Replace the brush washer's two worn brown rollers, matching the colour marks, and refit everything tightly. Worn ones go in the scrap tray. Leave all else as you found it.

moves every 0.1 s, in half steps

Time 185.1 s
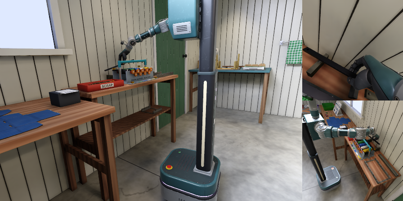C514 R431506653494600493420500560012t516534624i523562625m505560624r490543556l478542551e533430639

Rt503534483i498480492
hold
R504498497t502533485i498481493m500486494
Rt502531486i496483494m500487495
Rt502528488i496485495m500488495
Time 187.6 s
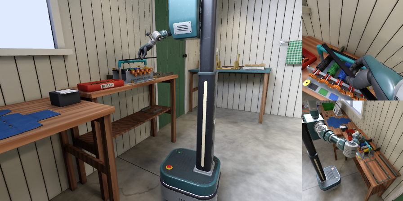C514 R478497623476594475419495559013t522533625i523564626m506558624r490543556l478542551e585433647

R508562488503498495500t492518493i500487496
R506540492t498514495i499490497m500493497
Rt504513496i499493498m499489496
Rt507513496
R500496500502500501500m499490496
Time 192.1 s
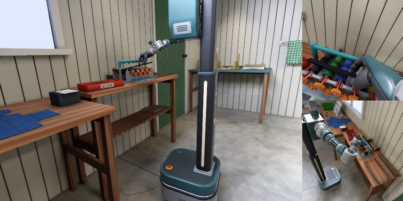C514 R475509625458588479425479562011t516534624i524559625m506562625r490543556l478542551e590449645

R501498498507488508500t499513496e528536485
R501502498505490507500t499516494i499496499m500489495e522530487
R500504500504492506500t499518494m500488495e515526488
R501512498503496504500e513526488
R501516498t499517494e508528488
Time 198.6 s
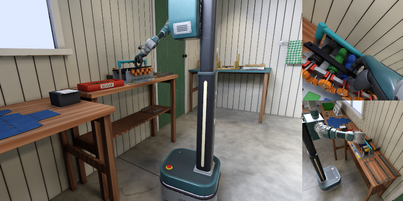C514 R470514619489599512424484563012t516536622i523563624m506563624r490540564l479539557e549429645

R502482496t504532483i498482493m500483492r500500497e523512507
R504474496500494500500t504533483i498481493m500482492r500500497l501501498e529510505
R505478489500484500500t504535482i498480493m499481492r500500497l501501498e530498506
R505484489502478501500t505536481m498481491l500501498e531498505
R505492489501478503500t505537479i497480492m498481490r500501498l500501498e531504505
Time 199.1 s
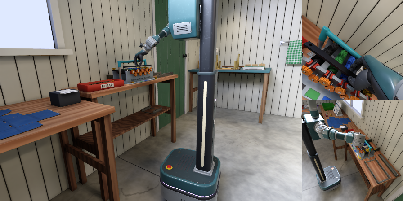C514 R471510618488599511419484556012t516536623i524563625m505562624r490540559l479540553e555431647

R505496491499484502500t505538478i497479491m500480489r500501498e525504504
Re514500503
Rt504535481i498480492m500483492r500501498l500501499
Rt503533483i496484494m494484493
Rt504530485i496487495m494485493r499501499
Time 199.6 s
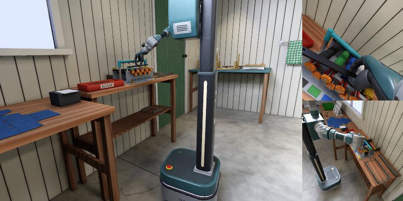C514 R471510618487599509415484550012t514535623i524561624m509563624r490542557l478542551e558431647

R501498498501502498500t505526489i497488496m497486494r499501499
R501500498499506497500t505525489
R498504499496508496500r500501499
R498506499495512493500m499488494
R498506499495512493500
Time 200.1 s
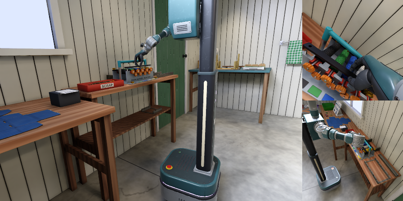C514 R471511618491599508417488555012t515535623i523562625m506562624r490543556l478542551e556431647

R499504497496510496500
R501502498497506496500t504528487i498486495m499486494
hold
hold
R501498498500500500500t504529486i499485494
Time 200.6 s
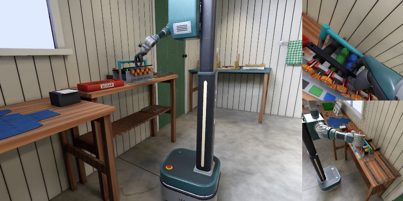C514 R471512618494600506420492559012t515535623i522563625m505562624r490543556l478542551e554431647

hold
R504496496
R510492489
R517492484
R518494482
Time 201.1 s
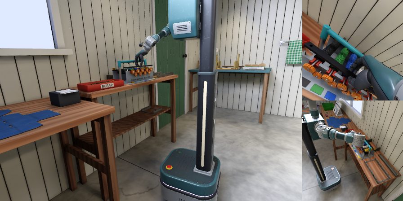C514 R473511617494600506420492559012t515535623i523562625m505562624r490543556l478542551e555431647

R518498482
R518498482
R514498485
hold
hold
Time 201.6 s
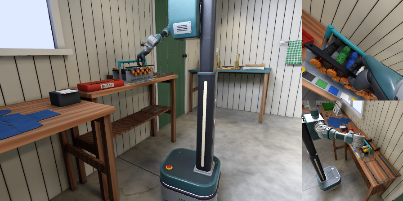C514 R477511614494600505420492559012t515535623i523562625m505562624r490543556l478542551e556431647

hold
R498502499
R496504500501500498500
R496506500504500497500
R497504496506500496500
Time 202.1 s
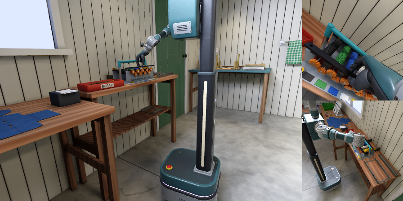C514 R476512614495600506420492559012t515535623i523562625m505562624r490543556l478542551e555432647

R500502496
hold
hold
R496500503502494501500
R489500508503490504500
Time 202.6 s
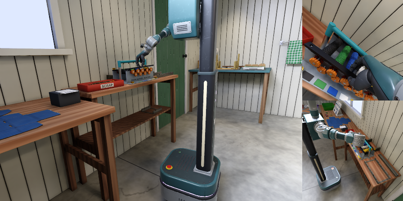C514 R475513615496600509418491557012t515535623i523562625m505562624r490543556l478542551e554432647

R484500510501486503500t503529487
R485500508499484502500
R485502508496486503500
R487504507496488504500
R494502504
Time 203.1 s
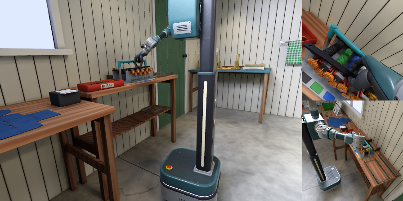C514 R471514618492600506412490547012t515535623i523562625m505562624r490543556l478542551e557432647

Rt503528487i498487495m500487494
hold
hold
Rt501515495i500493498m500493497
Rt500500501i501500500m499500500
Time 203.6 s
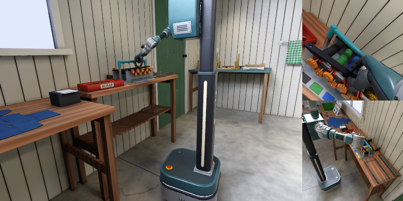C514 R471514618492599506412490547012t515535623i523562625m506562624r490543556l478542551e557432647

Rt500499500i500501500m500501500
Rt500499499i500502500m500502500
R501502498t500499499i500502500m500502500
Rt500499500i500502500m500502500
R504498504t500499500
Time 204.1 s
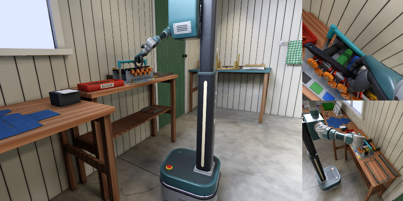C514 R471514618492599506412490547019t514531623i523566625m505564624r490543556l478542551e557432647

R513494518501502498500i500499500m500503501
R519494530501504498500i500498500
R520500531501504498500t500497500i500499500m500500501r500499502l500499502e540512505
R515504523500504500500i500501500r500499504l501498503
R508502511500502500500t501497501m501500500r500497505l501498505
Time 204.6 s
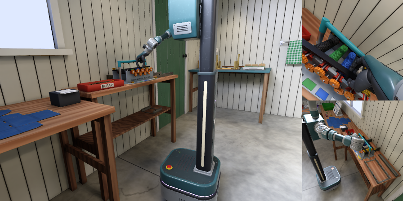C514 R475514625493600506414491550022t514528623i523565625m506566625r490541559l479540554e565433648

Rr500499506
Rl500500503
Rr500501503l500500503
Ri500501500r500500503l500500503
R502500496t501510498i500497500m500496499r500500501l500500501
R500500496502502501500t500501500i500500501m500499500r500499501l500500501
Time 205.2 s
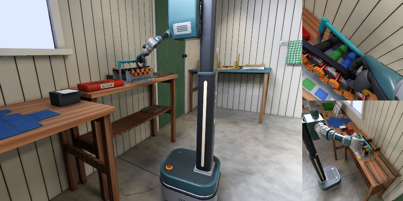C514 R475514625493600506414491550021t515529624i523565625m506565625r490541565l478539559e565433648

Rt500503501i500497501m500496501
R500498496t499496501i500496500r500500501
Ri500495499m500496500
Rt502523492i498488496m499489495r500500499l501500499
Rt505543478i497480491m499481489r500500497l501500497
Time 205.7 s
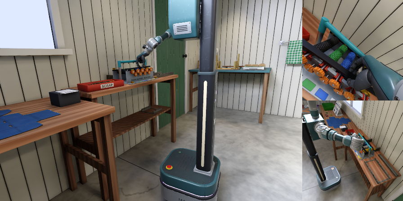C514 R475514624493600507414490550014t515531624i523560625m506560625r490540566l479539559e564434648

R502496496t507547472i496477489m499479487
R507490495500504500500t506542476i497479490m497481489r500500497l501500497
R512486490501508498500t505539479i495480491m497482490r500500497
R515490488501510498500t503535483i492483493m497485493r500500497l500500498
R517496484501512498500t501529488i493487495m495489495r500500497l500500498
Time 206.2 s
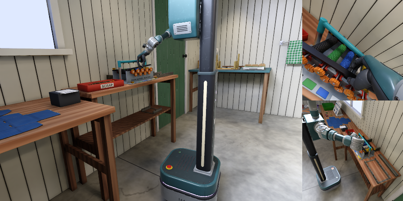C514 R477513624494600507416491554012t517533624i527559625m509559624r490540561l479539556e565433648

R519500485501512498500t502520493i496490497m498492497r500500497l500500498
R514500489503510499500t503515495i498492497m500494497l500501498
R507500495t503513496i498493498m500495498r500501498l500501498
Rt502512497l500501498
Rt503517495i499490497m500493497
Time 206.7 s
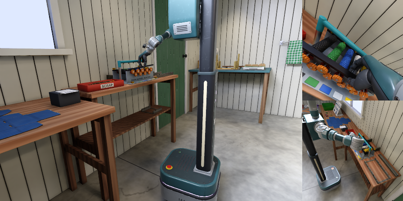C514 R479513621495599509420491560014t515532624i523560625m506560625r491541558l479541552e563434648

Rt503522492i499488496m500491496r499501499l500501499
R501500498498500499500
R498500499495500497500r500501499
R496502500493500496500t502520493r500502499
R498504499495498497500
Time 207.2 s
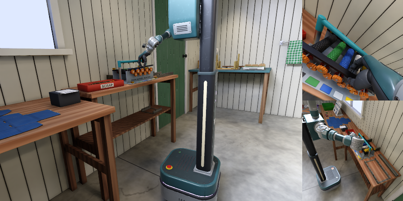C514 R479514622497600506420494560013t515532624i524560625m507560625r490542556l478542551e563434648

R499506497496498500500t502519494i498489496m499492497
R502508496
R502506496496500503500t502518494i498490496
Rt502518494m500493497
Rt502517495i498491497m500494498
